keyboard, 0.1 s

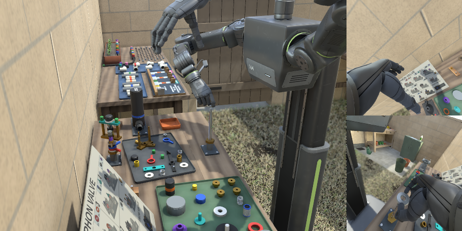R 135 470 1148, 35 93 11, 30 0 -95, 16, tips 14 19 91, 14 58 92, 6 37 55, -9 35 49, -19 34 44. L 8 139 683, 0 100 0, 96 0 28, 81, tips 13 10 103, 18 -89 104, 3 -90 105, -11 -90 102, -24 -88 86. Base. Camera 1522, -1 40 91, 100 3 0

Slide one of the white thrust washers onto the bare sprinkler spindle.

R> f1 x3
